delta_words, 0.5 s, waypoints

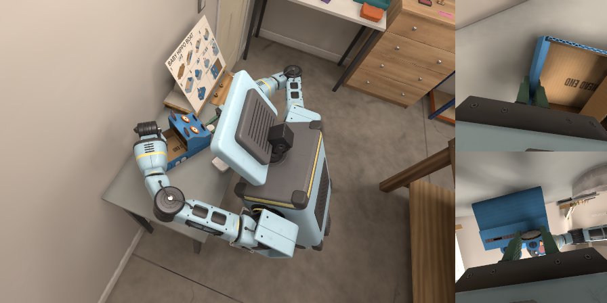R 26 931 651, -75 27 -61, 63 0 -78, 37. L -218 975 503, 0 100 0, 78 0 62, 9. Base. Camera 1881, 10 87 49, 99 -12 0

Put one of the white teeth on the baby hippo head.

R left 5 near 4 close 4 L right 0 tipaway 0 close 9 B500500500
